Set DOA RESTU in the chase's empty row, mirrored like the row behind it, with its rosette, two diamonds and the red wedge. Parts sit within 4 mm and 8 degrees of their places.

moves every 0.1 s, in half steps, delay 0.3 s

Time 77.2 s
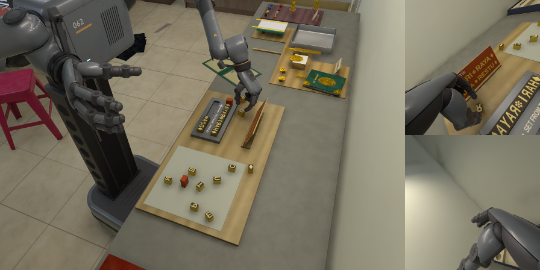C547 R465580356599512489490496401096t517487622i529606623m506607625r482607621e336584368 L532697474477597497422483561016t516476623i525432625m506456575r487460566e487618569

hold
L500510500498496500500
L498518500496494502500
L498524502
L500524502
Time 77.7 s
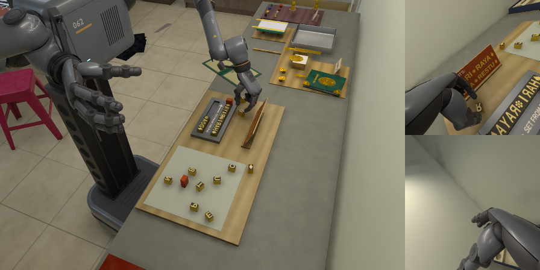C547 R465580356599512489490496401096t517487622i529606623m506607625r482607621e336584368 L532697474477597497422483560016t516476623i525432625m506456575r487460566e487619569

L500520500
L500512500
L502506500
hold
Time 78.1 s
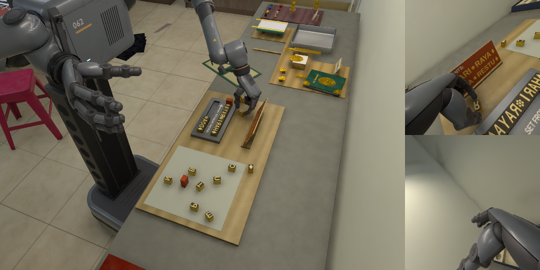C547 R465580356599512489490496401096t517487622i529606623m506607625r482607621e336584368 L531702474476597495421483559016t516476623i525432625m506456575r487460566e486622568

hold
Lt501497500i500502500
Lt501495500i500504500
hold
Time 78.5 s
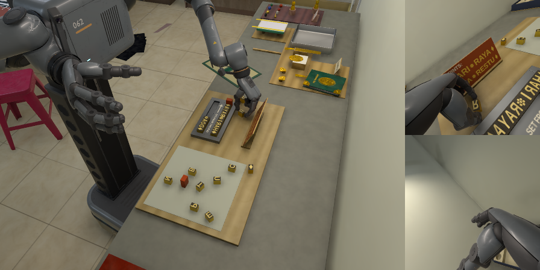C547 R465580356599512489490496401096t517487622i529606623m506607625r482607621e336584368 L532703475476597495421483559015t516476623i525432625m506456575r487460566e486622568

Lt500496500i500504500
Lt500501500i500501500
Lt500497499i500504499m500500499r500500499
L500498500m500500497r500500497
L498488500t501495499i500504499
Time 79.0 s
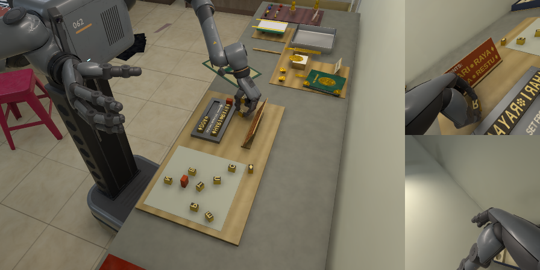C547 R465580356599512489490496401096t517487622i529606623m506607625r482607621e336584368 L532703474476597495421483559010t517472624i525435625m506456575r487460566e486622568

L498476498500504500500m500500497r500500497
L496458498500512500500m500500497r500500497
L492446497500520500500m500500497
L488456497500528500500m500500497r500499498
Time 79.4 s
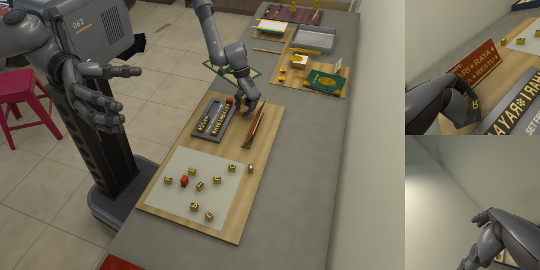C547 R465580356599512489490496401096t517487622i529606623m506607625r482607621e336584368 L531701474476597495422483560009t517472623i525436625m506456572r487460563e486621569

L485472496498534500500
L485486496498538500500
L485494494500538500500
L485500494500538500500
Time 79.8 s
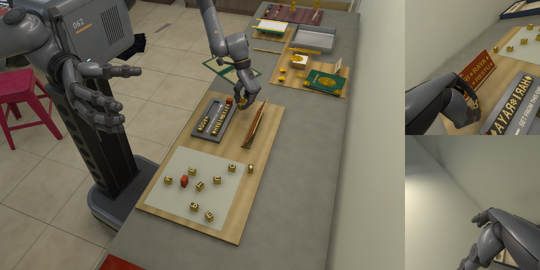C547 R465580356599512489490496401096t517487622i529606623m506607625r482607621e336584368 L529692474476597500435484574009t517472623i525436625m506456568r487459561e489612570

L483500494500538500500
L481500496500538500500
L483498496500538500500
L483500496500538500500
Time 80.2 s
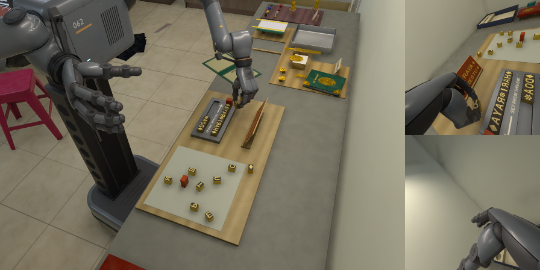C547 R465580356599512489490496401096t517487622i529606623m506607625r482607621e336584368 L526691473476597505456484588009t517472623i525436625m506456568r487459560e491610568

L483498494500538500500
L483500494500536500500
L483498496500536500500
L481500496500538500500
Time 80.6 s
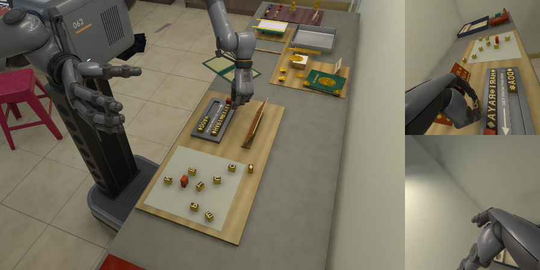C547 R465580356599512489490496401096t517487622i529606623m506607625r482607621e336584368 L522691472479597513487484598009t517472623i525436625m506456568r487459560e493611565

L483498494498538500500
L483500496500538502500
L483498496500538500500
L481498496500536500500
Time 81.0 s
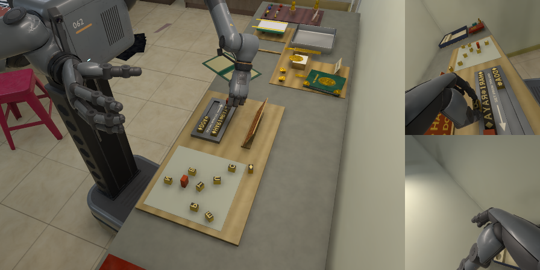C547 R465580356599512489490496401096t517487622i529606623m506607625r482607621e336584368 L518691471484597517515485598009t517472623i525436625m506456568r487459560e495613562

L481500496500536500500
L481500496500538500500
L479500496500538500500
L481500496500538500500
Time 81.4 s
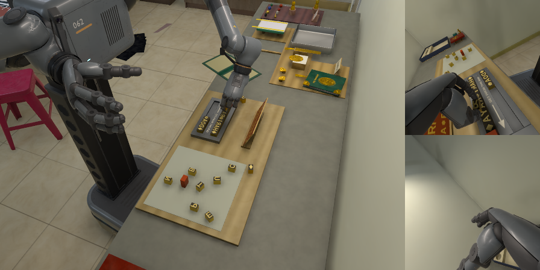C547 R465580356599512489490496401096t517487622i529606623m506607625r482607621e336584368 L515691470489597521542485590009t517472623i525436625m506456568r487459560e497616558

L481498496500536500500
L481498496500536500500
L481498496500538500500
L480500498500538500500e512502477
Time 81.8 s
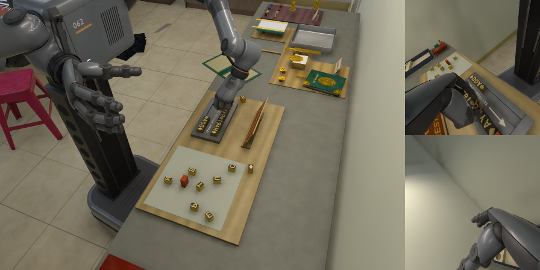C547 R465580356599512489490496401096t517487622i529606623m506607625r482607621e336584368 L511691470495597523563486576009t517472623i525436625m506456568r487459560e500618553

L480500498500538500500
L480500498500536500500
L481498496500536500500
L482498498500538500500
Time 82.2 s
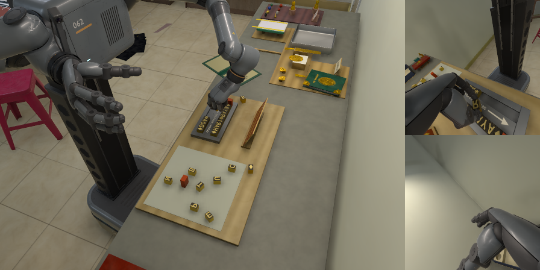C547 R465580356599512489490496401096t517487622i529606623m506607625r482607621e336584368 L507691469501597523582486555009t517472623i525436625m506456568r487459560e502619549

L480500498500538500500
L480500498500536500500
L480500498500536500500
L482502500500538500500
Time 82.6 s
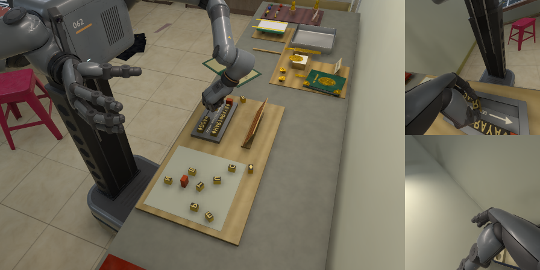C547 R465580356599512489490496401096t517487622i529606623m506607625r482607621e336584368 L503691468509597521596486526009t517472623i525436625m506456568r487459560e503621544

L482506498500536500500
L484512500500530500500
L488514499500524500500
L494512499500514500500
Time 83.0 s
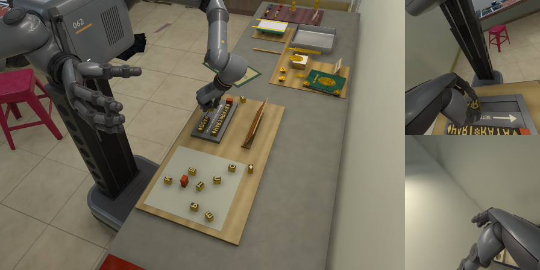C547 R465580356599512489490496401096t517487622i529606623m506607625r482607621e336584368 L499692468514597518599486498009t517472623i525436625m506456568r487459560e504622540

L498508500500506500500
hold
L498502500
hold
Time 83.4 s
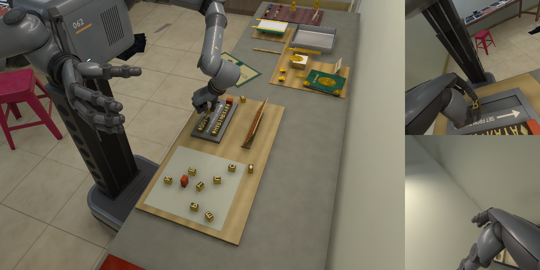C547 R465580356599512489490496401096t517487622i529606623m506607625r482607621e336584368 L497694468516597516598486486009t517472623i525436625m506456568r487459560e504624537

hold
L502504500502498500500
L504510498506496499500
L502514498
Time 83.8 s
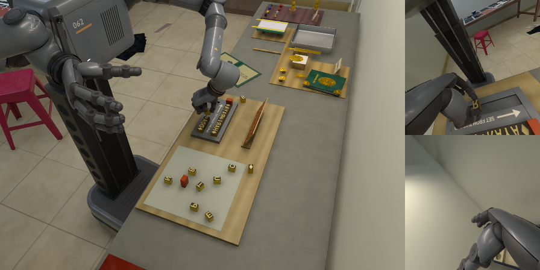C547 R465580356599512489490496401096t517487622i529606623m506607625r482607621e336584368 L497695468516597516598486486009t517472623i525436625m506456568r487459560e504624537

L502516498
L500514500
L498512500
L498510500
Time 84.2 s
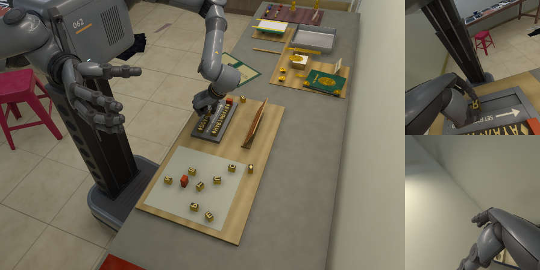C547 R465580356599512489490496401096t517487622i529606623m506607625r482607621e336584368 L498698467516597519598486487009t517472623i525436625m506456568r487459560e504625535

L500508500
hold
L500502500
hold
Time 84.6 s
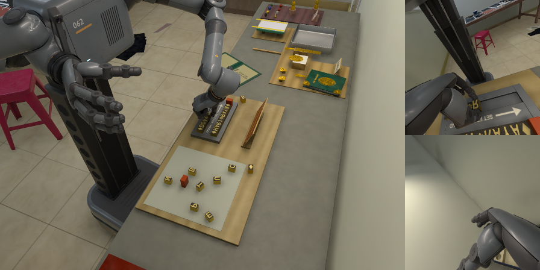C547 R465580356599512489490496401096t517487622i529606623m506607625r482607621e336584368 L497700467516597519598486487009t517472623i525436625m506456568r487459560e504627535

hold
L498502498502500502500
L498504498
L498504496
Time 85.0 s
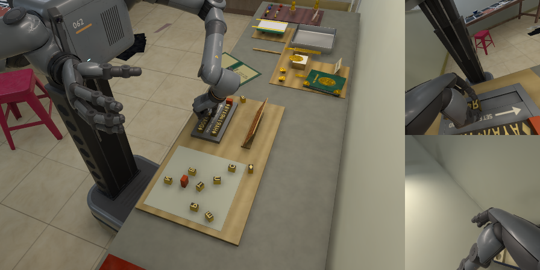C547 R465580356599512489490496401096t517487622i529606623m506607625r482607621e336584368 L497700467516597519598486487009t517472623i525436625m506456568r487459560e504627535

L500504498t501497500
L500502498t500499500i500501500
L500502500t500501500i500499500
Li500498500
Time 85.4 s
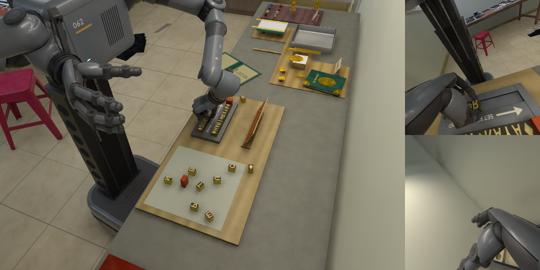C547 R465580356599512489490496401096t517487622i529606623m506607625r482607621e336584368 L497701467515597520598487487010t517472624i525436625m506456568r487459560e504627534

Lt500501499i500497500
Lt500502500i500496501
Lt500503500i500494501
hold
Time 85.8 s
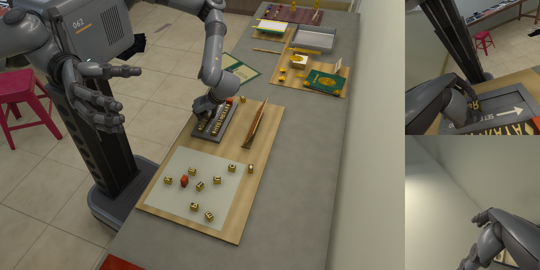C547 R465580356599512489490496401096t517487622i529606623m506607625r482607621e336584368 L497701467515597520598487487013t517475623i525435624m506456568r487459560e504627534

Li500493501
hold
Li500493500
hold
L500500500
L500492500i500495501
L500480500i500497501
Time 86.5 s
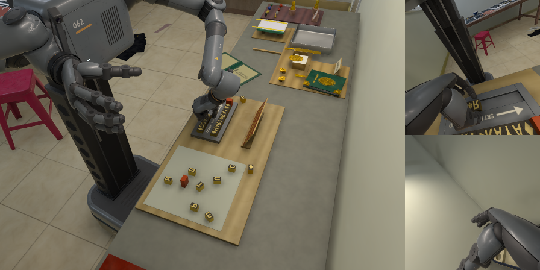C547 R465580356599512489490496401096t517487622i529606623m506607625r482607621e336584368 L497701467515597520598487487017t517476623i526430624m506456568r487459560e504627534

L500468496500496500500i500501500m500500503r500501502
L501464488502492502500t500501500i499504500m500500505r500501504
L501474474502482502500m500500505r500501505
L502488460502472500500m500500504e505500475
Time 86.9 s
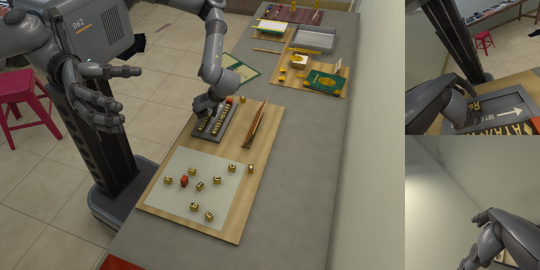C547 R465580356599512489490496401096t517487622i529606623m506607625r482607621e336584368 L497697466515597520599487488019t517477623i526426625m506456568r487459561e504626534

L503498449502466500500r500500502e505504469
L504500445502464502500r500500501
L502500445502462502500r500500501
L502498447502462500500
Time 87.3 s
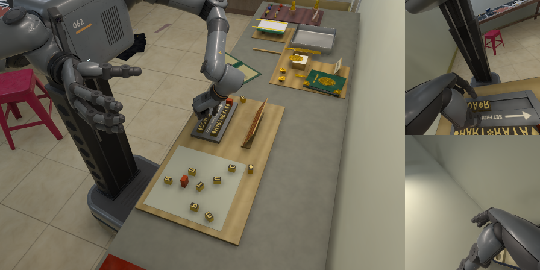C547 R465580356599512489490496401096t517487622i529606623m506607625r482607621e336584368 L497694458510596524599488507018t517477623i526430625m506456574r487460566e505626530

L504500447502462500500
L504500445502462502500
L504500445502462502500
L504500447502462500500
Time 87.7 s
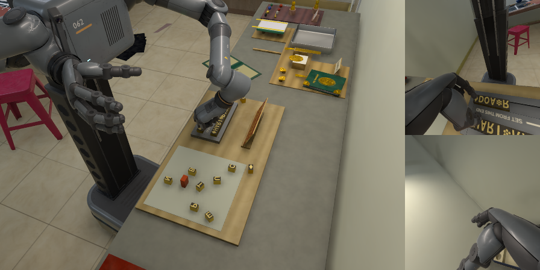C547 R465580356599512489490496401096t517487622i529606623m506607625r482607621e336584368 L498694446502596528593488535018t516477623i526430625m506456574r487460567e505628523

L502500447502462500500
L503500449502462502500
L503500449500462502500
L505500449500462502500
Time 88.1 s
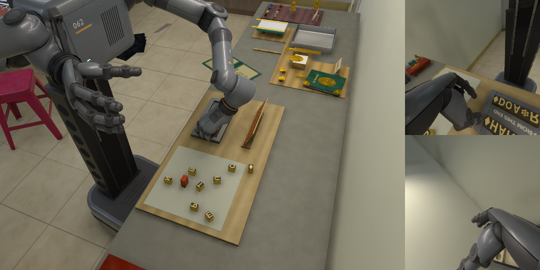C547 R465580356599512489490496401096t517487622i529606623m506607625r482607621e336584368 L498694433492595530577487563018t516477623i526430625m506456574r487460567e504630517

L504500447500462502500
L504500447500464502500
L503500449500464502500
L503500451500462502500e498500484
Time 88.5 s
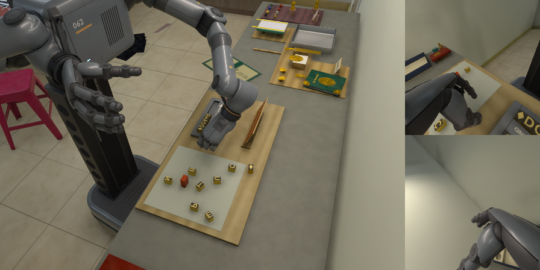C547 R465580356599512489490496401096t517487622i529606623m506607625r482607621e336584368 L499694423483595527558487580018t516477623i526430625m506456574r487460567e503632512

L501500452500462502500
L501500450500462502500
L503500449500462502500
L503500449500462502500
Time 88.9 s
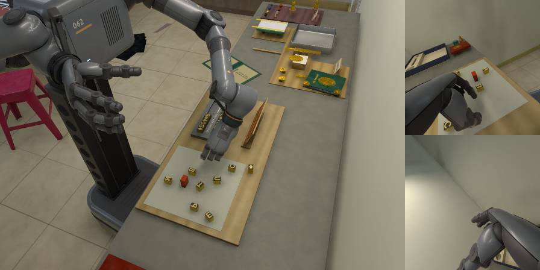C547 R465580356599512489490495401096t517487622i529606623m506607625r482607621e336584368 L499694410473594521530487594018t516477623i526430625m506456574r487460567e502632508

L501500452500462502500
L501500452500462502500
L501500450498462502500
L501500450498462502500
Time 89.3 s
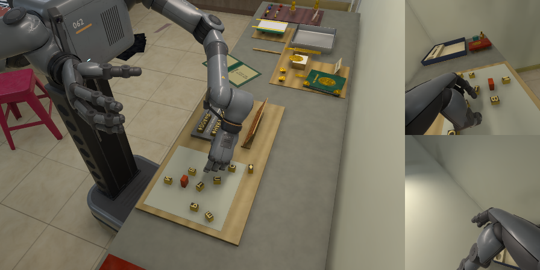C547 R465580356599512489490496401096t517487622i529606623m506607625r482607621e336584368 L499694399466593513502487599018t516477623i526430625m506456574r487460567e500634504

L501500452498460502500
L501500452498462500500
L501500452498462500500
L499500452498462502500
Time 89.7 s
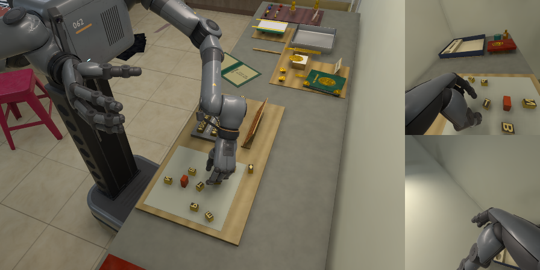C547 R465580356599512489490496401096t517487622i529606623m506607625r482607621e336584368 L499694388462593503477487596018t516477623i526430625m506456574r487460567e497636499

L499502452498462502500
L499500450498460502500
L499500452498460502500
L499502452498462500500
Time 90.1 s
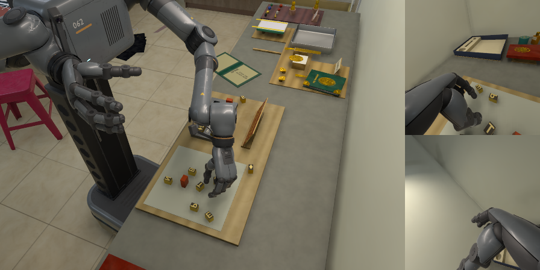C547 R465580356599512489490496401096t517487622i529606623m506607625r482607621e336584368 L499694376462592490448488584018t516477623i526430625m506456574r487460567e493639492

L497508458498468500500
L496514466498474500500
L500514480500482500500
L501510490500492500500
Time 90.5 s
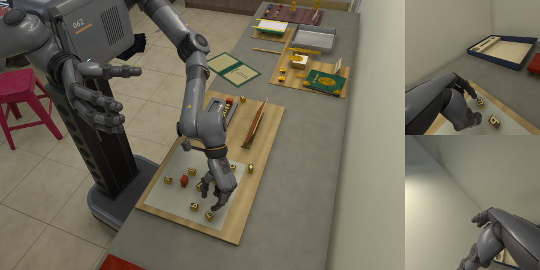C547 R465580356599512489490496401096t517487622i529606623m506607625r482607621e336584368 L499695366465592480429488570018t516477623i526430625m506456574r487460567e486640483

hold
L500502500
hold
hold
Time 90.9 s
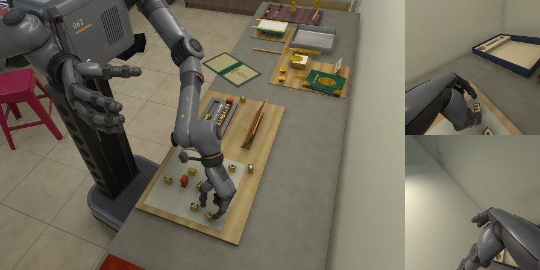C547 R465580356599512489490496401096t517487622i529606623m506607625r482607621e336584368 L499697363466591477424488564018t516477623i526430625m506456574r487460567e482641479

L498510500500498498500
L498518498498498496500
L500522498
L502522500
L500520500
